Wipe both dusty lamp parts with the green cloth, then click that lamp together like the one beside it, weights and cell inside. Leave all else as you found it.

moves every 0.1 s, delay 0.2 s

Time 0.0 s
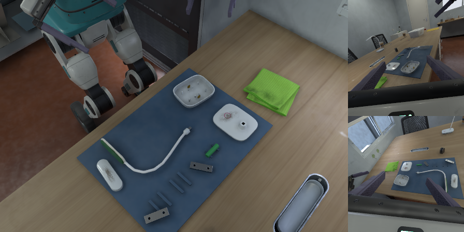C556 R455624400583550475452543424128e348642394 L528656456476514404404512526128e492688555

hold
L496500496
L490500489
L481500480
L473500472
L468500468
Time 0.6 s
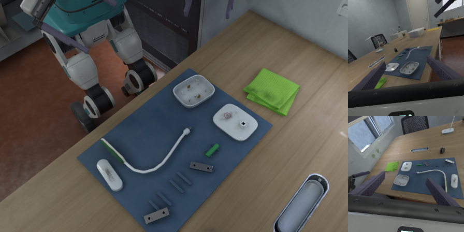C556 R455624400583550475452543424128e348642394 L524656452476514404404512526128e490689553

L467500466
L472499471e488505482
L480499480
L489500489
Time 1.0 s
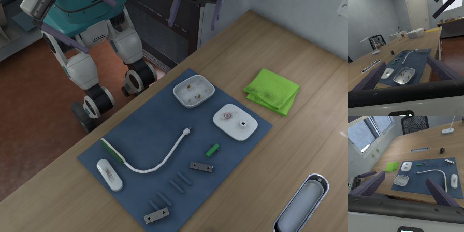C556 R455624400583550475452543424128e348642394 L511656438476514404404512526128e485691546

L496501496
L499500499
hold
hold
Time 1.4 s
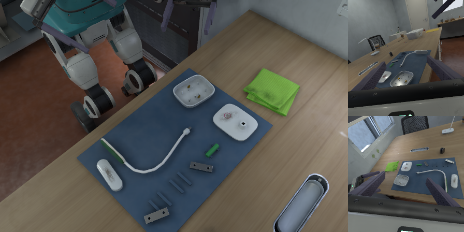C556 R455624400583550475452543424128e348642394 L508656435476514404404512526128e484692544

B505500499
B516500497
B531500494
B545500492
B554499490
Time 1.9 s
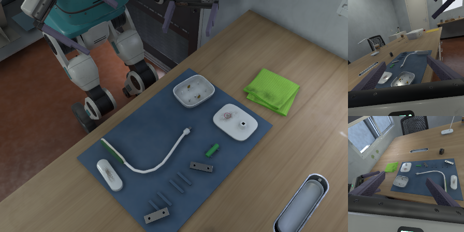C556 R458624395583549474451543424128e351642390 L511655429475514404404512526128e489692539

B556499490
B554500490
B547500491
B536500493
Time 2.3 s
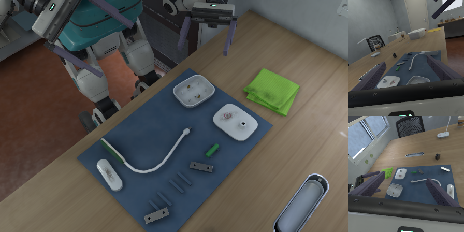C556 R469624374582550472449543426128e362642373 L524656407472514405405512529128e505692518

B521500496
B506500501
B499500512
B498500527
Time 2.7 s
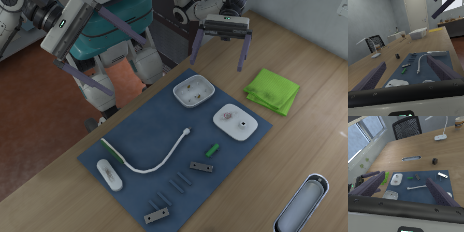C556 R475624365582550471448543426128e368642366 L530656398471514405406512531128e512692509

L501501500 B500500541
R502500500 L501501501 B500500553
L501500501 B500500563
B500500569
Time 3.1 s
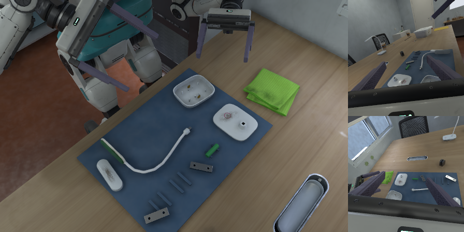C556 R487624371585550481457543421128e381642359 L538656409482514403403512519128e507692518

B501500571
R500500500 B501500570
B500499564
B500500555
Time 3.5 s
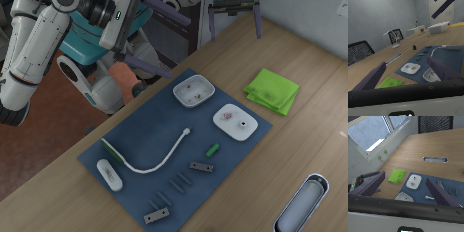C556 R509624384587550499474543414128e408642349 L551656432503514401401512498128e498692531

B500500544
B500500530
R499500499 L499500499 B500500515
L499500498
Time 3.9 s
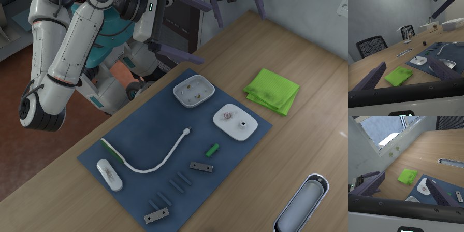C556 R522624395586550511486543411128e426642346 L556656448517514402402512485128e490692539

hold
hold
hold
R506505502498501502460 L506502504499496501500
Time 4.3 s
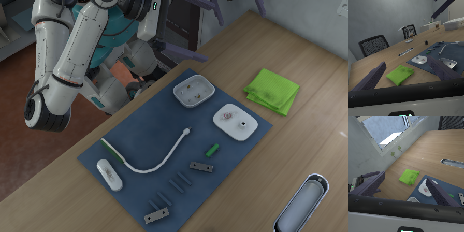C556 R522624395586550512487543411128e427642346 L556656449517514403402512484128e490692539

R513512504496503504460 L514505508498492501500
R523520507495505505460 L525509514496489501500
R529527509494507507500 L531511519496487501500
R533531510493507509460 L526510517497488502500
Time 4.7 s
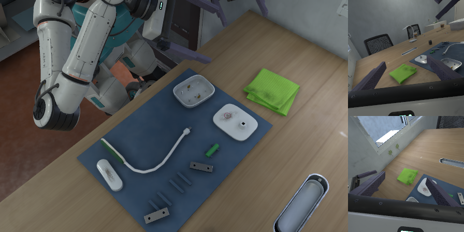C556 R527629397584554505481538409118e437641347 L562658452527511404404511474128e486692539

R535532511493507509474 L518507511497491501500
R535532511493507510500 L509504505498495500500
R534532512494507511500e543490520
R534532513495506511500e537482517
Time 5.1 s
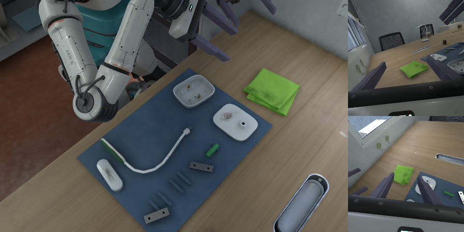C556 R542643401575565491467525409070e459642356 L570661457540508408408508461128e481693537

R534532511496506510500e534483519
R534533512497506511500e533483521
R534533513498505511500e533484526
R534531513499505510500
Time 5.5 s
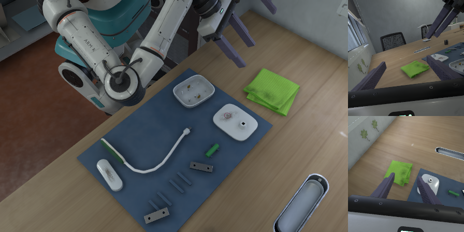C556 R557657407562576479455511411070e475634365 L570661457540508409408508461128e481693537

R533531512500505510500
R531533512501504509500
R527533512501503508500
R518528508501502506500
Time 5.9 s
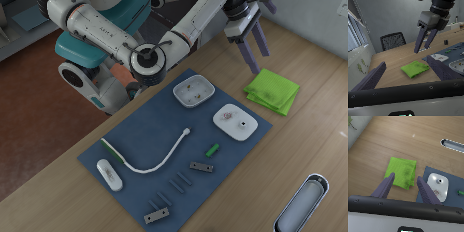C556 R572671412547584473447502415070e488632379 L570661457540508409408508461128e481693537

R509521504
R503512502
hold
R500501500
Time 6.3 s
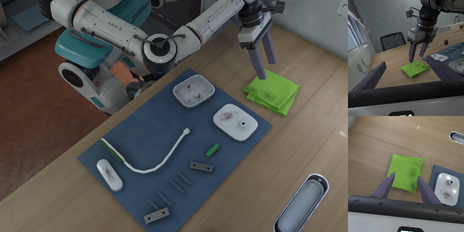C556 R577680414542586472446499416070e491634386 L570661457540508409408508461128e481693537

hold
R501501499
R507506496
R513513491
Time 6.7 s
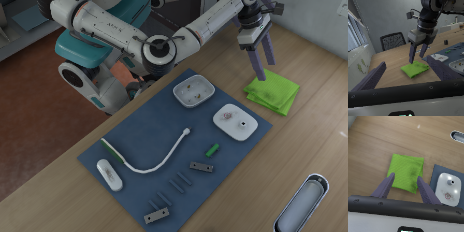C556 R577680414542586473446500416070e491635386 L570661457540507409408508461128e481693537

R519520487
R522524485
R517524489500500500500
R509521494
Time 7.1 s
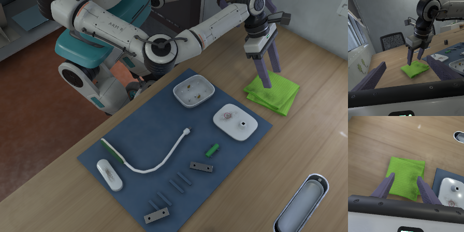C556 R584688409542587473446500416070e492636389 L570661457540508409408508461128e481693537

R503518498
R501516499
R500510500
hold
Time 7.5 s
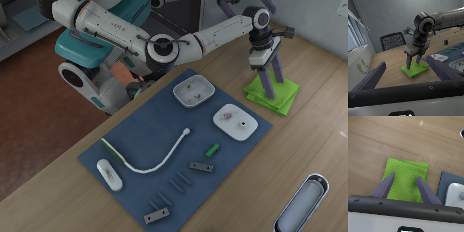C556 R587696407542587473446500416070e492639391 L570661457540508409408508461128e481693537

hold
R500502500
hold
R500503500
R500503500501500501490
R499503500501500502500
R499504500501500502490
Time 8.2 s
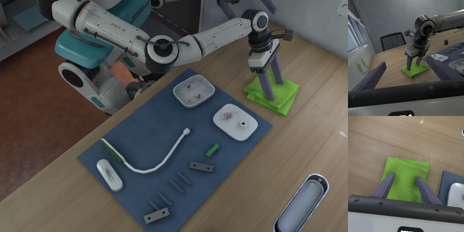C556 R587697408542586473446500416070e492639391 L570661457540507409408508461128e481693537

hold
R499504500501500502490
R499505500501500502490
R499504501501501502490
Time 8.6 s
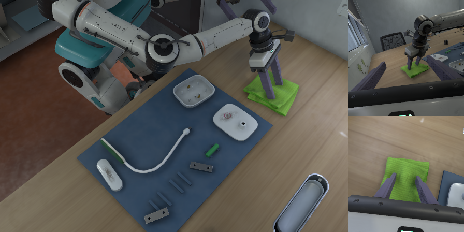C556 R587697408541587474446500416061e492639392 L570661457540507409408508461128e481693537

R499504501501501502500
R499505500501500502500
R498504500501500502490
R498504500501500502490
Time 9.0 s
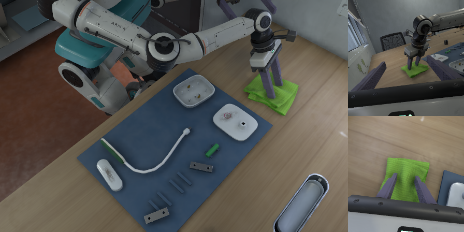C556 R587697408539588474445500416051e493638393 L570661457540507409408508461128e481693537

R499505500501500502490
hold
hold
R498504500501500501490
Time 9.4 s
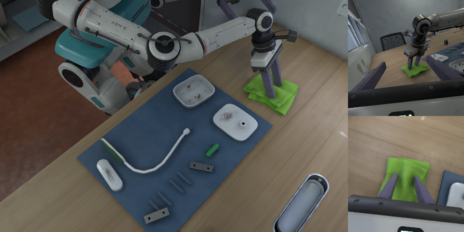C556 R587697408538589475446500416045e493638393 L570661457540507409408508461128e481693537

R498504500501500501490
R499504499500500500490
R499504499500500500490
R499504500500500501490
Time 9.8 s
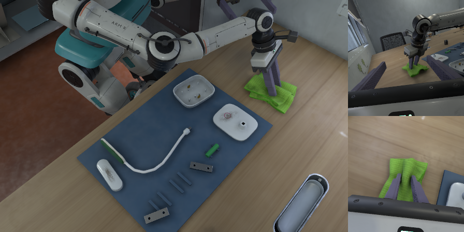C556 R587697408538589476446500416023e493638393 L570661457540507409408508461128e481693537

R499504500500501501490
R499504500501501501493
R499504500501500501493
R499504500500500501495
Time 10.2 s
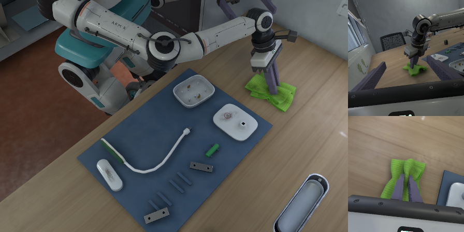C556 R587697408538589475445500416009e493638393 L570661457540507409408508461128e481693537

R499504500500500501495
hold
hold
hold
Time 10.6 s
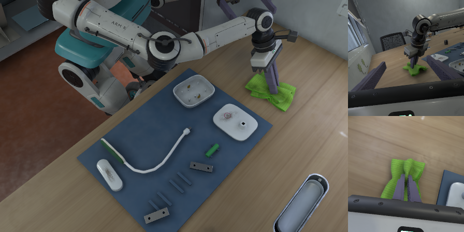C556 R587697408538589475446500416009e493638393 L570661457540507409408508461128e481693537

R499492499
R498481499
R496466497500499500500
R493455496
R488452492500497499500
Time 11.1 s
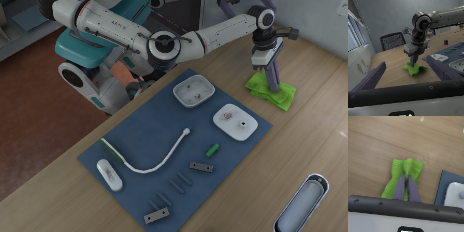C556 R586692407537590476446500416009e493635391 L570661457540508409408508461128e481693537

R482458488499494499500
R473472481499492499500
R466485476499490499500
R462496473499489499500
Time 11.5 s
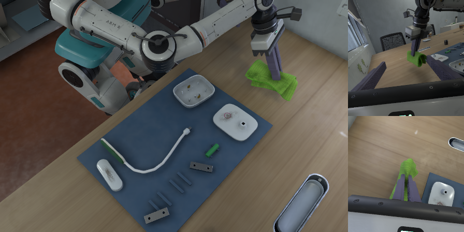C556 R580673403541588477451500413009e488629378 L570661457540507408408508461128e481693537

R462502474500490499500
R469506479500493499500
R479508485
R489506493
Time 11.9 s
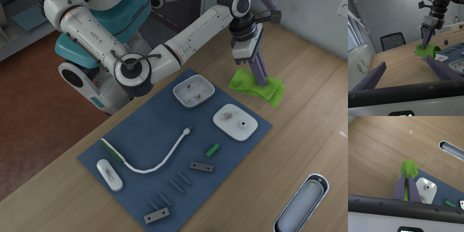C556 R564671392546587483464501407009e472632361 L570661457540507408408508461128e481693537

R497502498500499501500
hold
hold
hold
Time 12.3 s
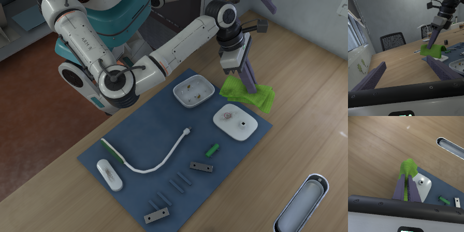C556 R560673389546587483466500406009e469633359 L570661457540507409408508461128e481693537

hold
hold
hold
R500500500500499500500
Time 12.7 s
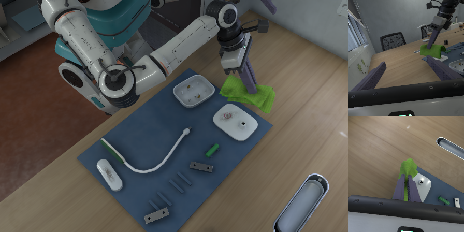C556 R560673389546587483465500406009e469633359 L570661457540507409408508461128e481693537

hold
R499501500
R495508498
R491517495
R487526492
R485531491
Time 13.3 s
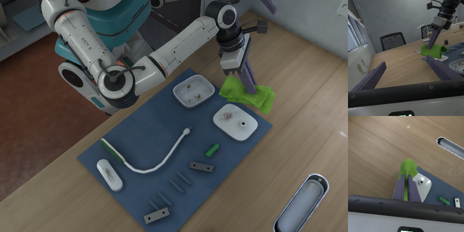C556 R559675388546587484466500406009e466635358 L570661457540507409408508461128e481693537

R490531494
R495527497
R494519498
R490513497
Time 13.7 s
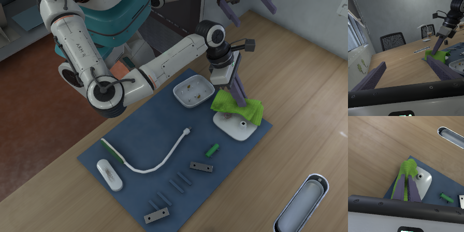C556 R554688385546587484466500406009e460641356 L570661457540508409408508461128e481693537

R482507494
R474504490
R470502487500500501500
R471502486
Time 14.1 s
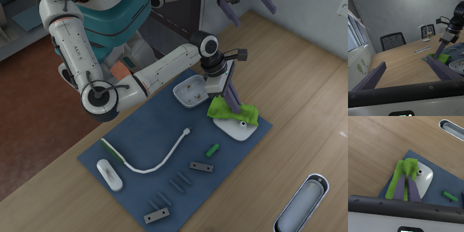C556 R548692383547587484466501406009e453642352 L570661457540507409408508461128e481693537

R479502488
R489502491
R504502498
R518502505
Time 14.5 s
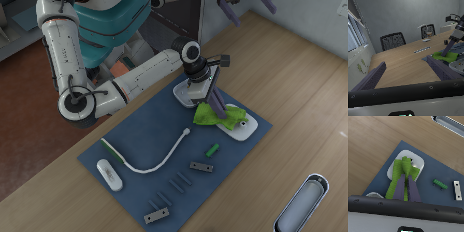C556 R539692378547587484466501406009e443641349 L570661457540507409408508461128e481693537

R527502510
R529501513
R527500514
R523498514
